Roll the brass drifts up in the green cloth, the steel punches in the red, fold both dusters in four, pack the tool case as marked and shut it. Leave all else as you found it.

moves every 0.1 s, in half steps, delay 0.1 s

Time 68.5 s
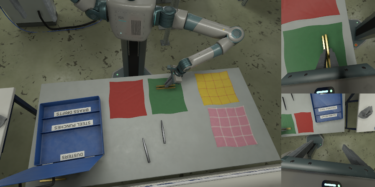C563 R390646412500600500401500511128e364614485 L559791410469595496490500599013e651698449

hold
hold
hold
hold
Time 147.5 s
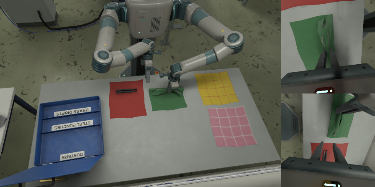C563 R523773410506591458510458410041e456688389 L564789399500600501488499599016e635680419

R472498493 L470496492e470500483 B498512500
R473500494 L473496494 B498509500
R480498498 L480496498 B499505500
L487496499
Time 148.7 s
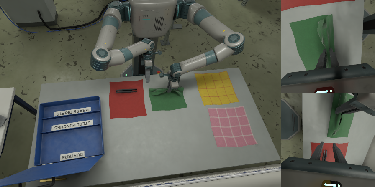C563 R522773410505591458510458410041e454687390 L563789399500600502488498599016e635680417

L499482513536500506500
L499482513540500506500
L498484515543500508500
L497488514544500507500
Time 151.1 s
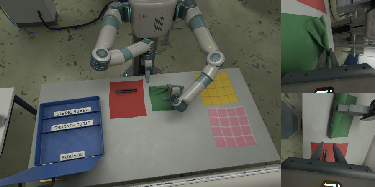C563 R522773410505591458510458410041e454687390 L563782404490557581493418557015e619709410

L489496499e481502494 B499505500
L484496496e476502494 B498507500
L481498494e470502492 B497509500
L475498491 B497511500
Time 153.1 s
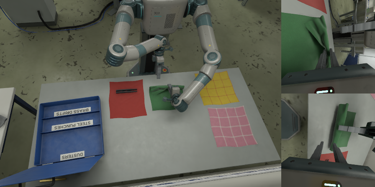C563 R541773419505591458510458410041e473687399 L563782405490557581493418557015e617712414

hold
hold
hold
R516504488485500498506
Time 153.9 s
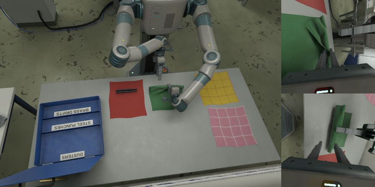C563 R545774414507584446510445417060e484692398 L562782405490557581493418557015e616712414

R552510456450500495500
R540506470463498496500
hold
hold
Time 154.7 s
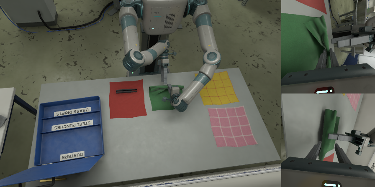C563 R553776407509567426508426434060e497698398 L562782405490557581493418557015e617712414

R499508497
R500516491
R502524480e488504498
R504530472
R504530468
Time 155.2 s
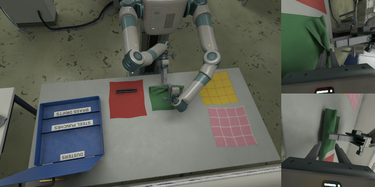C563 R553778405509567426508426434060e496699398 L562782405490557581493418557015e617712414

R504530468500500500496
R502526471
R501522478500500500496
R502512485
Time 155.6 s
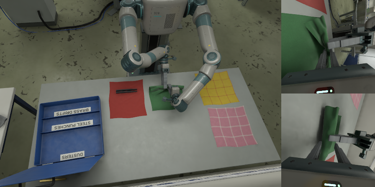C563 R554783400509567426508426434052e494701398 L563782405490557581493418557015e617712414

R502506492500500500496
hold
hold
hold
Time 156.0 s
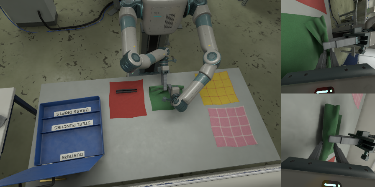C563 R554785398509567426508426433048e493701398 L562782405490557581493418557015e617712414

R499498502498500499496
hold
R498498503500500500496
R501498503500500500500
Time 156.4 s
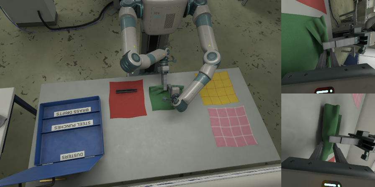C563 R554785398509567426508425434040e493701398 L563782405490557581493418557015e617712414

R501498503500500500496
hold
R501498503500500500496
hold
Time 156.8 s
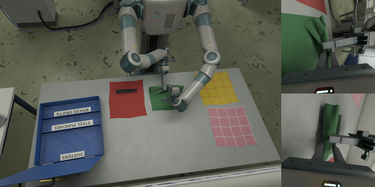C563 R554785398509567426508426434032e493701398 L562782404490557581493418557015e617712414

R501498503500500500496
hold
R499498502500500500497
hold
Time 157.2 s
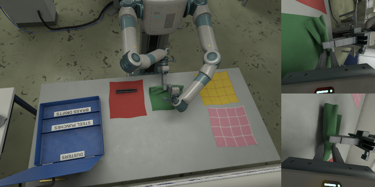C563 R554785398509567426508426434029e493701398 L562782405490557581493418557015e617712414

R499498502500500500496
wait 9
R501498503
R503498504
hold
hold
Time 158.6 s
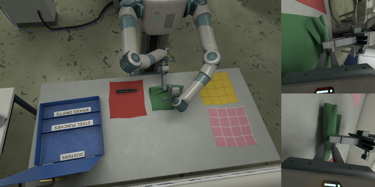C563 R554785398509567426507426434029e493701398 L562782405490557581493418557015e617712414

hold
L499498502500500500510
L499498502500500500505
R499498502500500500496
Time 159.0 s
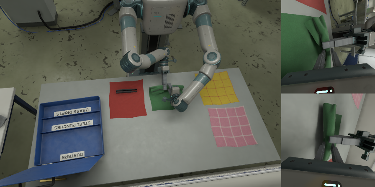C563 R555785399509567426508426433025e493701398 L563782404490557581493418557020e616712414

L500496504
R499498502500500500496 L500498504
R499498502500500500496 L500498504500500500504
hold
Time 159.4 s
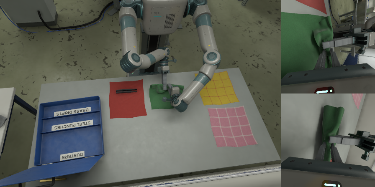C563 R554785399509567426508426433019e493701398 L562782404490557581493418557024e616712414

R499498502498500499496 L500498504500500500504
hold
R501496503498500499496 L501496503500500500504
hold
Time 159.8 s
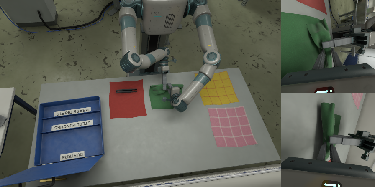C563 R554785398509567426508426434014e493702398 L562782405490557581493418557032e616712414

hold
L500496500
R499498502500500500496 L502492497500500500506
L502488488
L504482481
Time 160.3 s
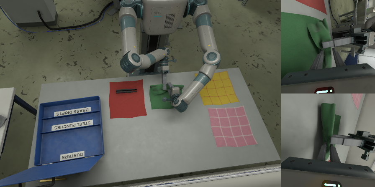C563 R555785398509567426508426434014e493702398 L563782404490557581493418557039e616712414

L503478474
L504476472
R501496503 L503480479
hold
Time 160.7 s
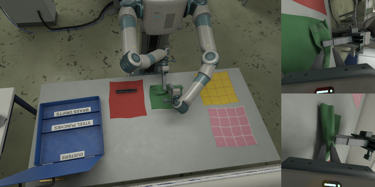C563 R554785398509567426508426434014e493702398 L563779400490557581493418557039e612712413

hold
hold
hold
hold
hold
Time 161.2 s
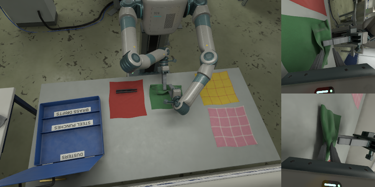C563 R554785398509567426508426434014e493702398 L563778399490557581493418557039e612712413

L500498504
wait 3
L505490496498500499500
L511482488496500500500
L522470478491500500500
L533462473489498499500
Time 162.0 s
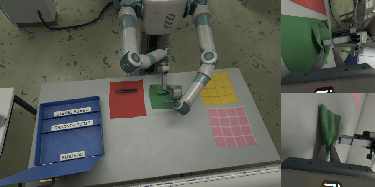C563 R554785398509567426508426434014e493702398 L564776397490559581493419558039e612710413

L553460484483498497500e554444502
L569460500479500497500
L583460515474500497500
L588462524471500498500
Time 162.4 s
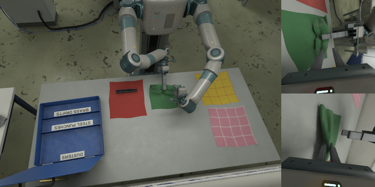C563 R554785398509567426508426434014e493702398 L573771395491566574492425566039e624701414

L587464528470500497500e626426534
L584470531468500496500e621426542
L578480532466500495500e612432546
L571492533462500495500e608434553
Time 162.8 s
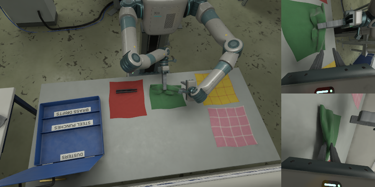C563 R555785398509567426508426434014e493701398 L587766399493578562490437577039e644689420

L563500535459500495500
L560504536457500494500
L557504537455500495500
L556504536457500494500
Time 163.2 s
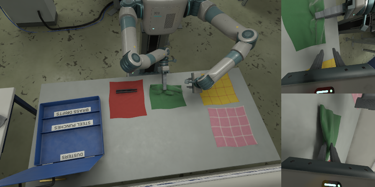C563 R555785398509567426508426434014e493701398 L596767403495590543489456589039e659680429

L548502534463500496500
L535502527471500498500
L522500517480500498500
hold
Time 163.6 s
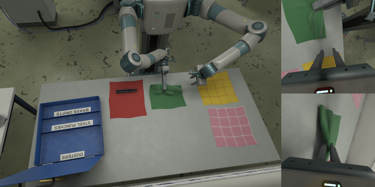C563 R555785399509567426508426434014e493701398 L603768408496596527488473595039e670675438

hold
hold
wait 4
L497498501
L496498500
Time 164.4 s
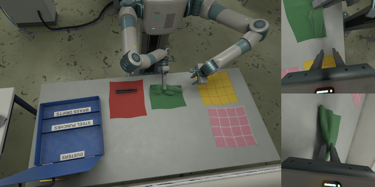C563 R555785398509567426508426434014e493701398 L604768408497597525488475596039e671675438

hold
hold
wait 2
R498498503506500501505
R498500503515500502500
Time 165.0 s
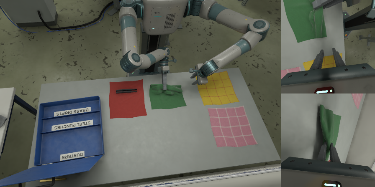C563 R555785398509567426508426434014e493701398 L603768408497597525488475596039e671675438

R497504505526500503500
R496506507532500504500e455464498
R495506509538500505500
R497504510541500505500
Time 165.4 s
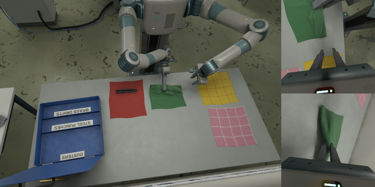C563 R554786399507576435509435425014e488697397 L603768408497597525488475596039e671675438

R496504511542500503500
R499504511542500503500
R498504512542500503500
R498506512542500503500
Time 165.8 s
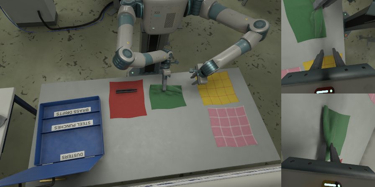C563 R554787400505588454511453412014e481693398 L603768408497597525488475596039e671674438

R498506512542500503500
R497508514541500505500
R498510515543500506500
R498510515543500506500
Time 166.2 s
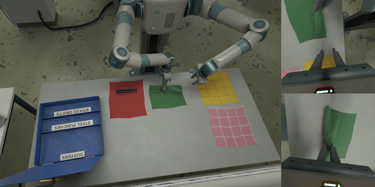C563 R554789402503597474512474404014e476692398 L603768408497597525488475596039e671674438

R498510515541500505500
R499510513537500503500
R499512511527500501500
R498514508
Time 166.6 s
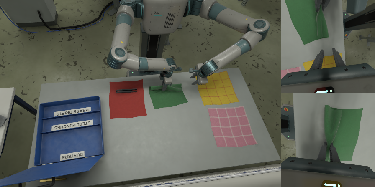C563 R554791403500600495512495401014e474694398 L603768408497597525488475596039e671674438

R499512506
R498508503e504502500
R499504502e507500499 Le493502496
hold
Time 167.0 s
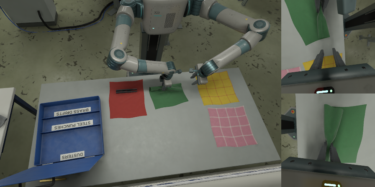C563 R554793404501600500512500401014e474696398 L603768408497597525488475596039e671675438

hold
hold
hold
hold
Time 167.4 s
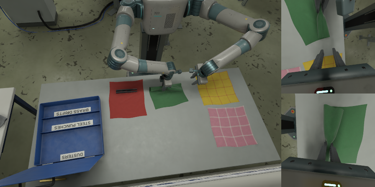C563 R554793404500600500512500401014e474695398 L603768408497597525488475596039e670674438

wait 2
R499500502
R499502502
hold
R498502503
R498502503
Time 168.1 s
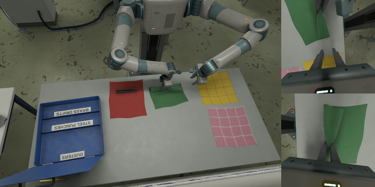C563 R554794404500600500512500401014e474696398 L603768408497597525488475596039e671674438

R498502503
R497502501
R497502501
hold
